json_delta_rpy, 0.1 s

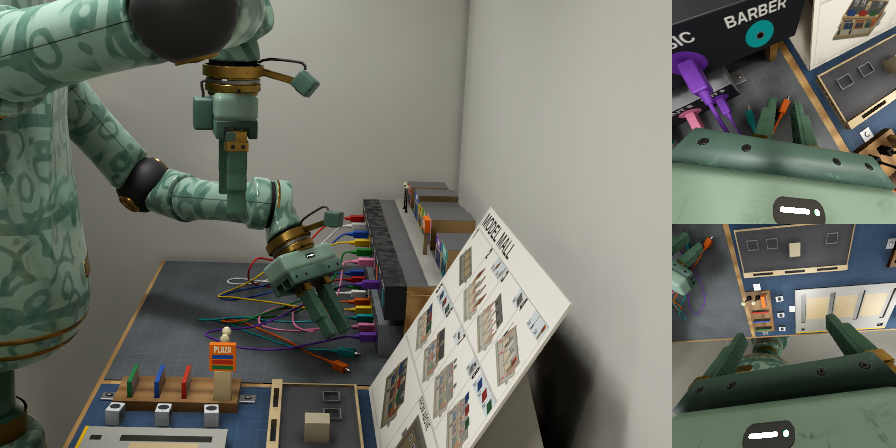R 325 -177 299, 0 0 -100, 0 -100 0, 110. L 494 21 62, 42 -49 -77, -76 -65 -1, 22. Base. Camera 222 -1349 539, 19 96 -23, 98 -18 3

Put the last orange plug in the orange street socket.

{"left": {"position": {"x": 0.3, "y": -1.5, "z": -4.8}}}
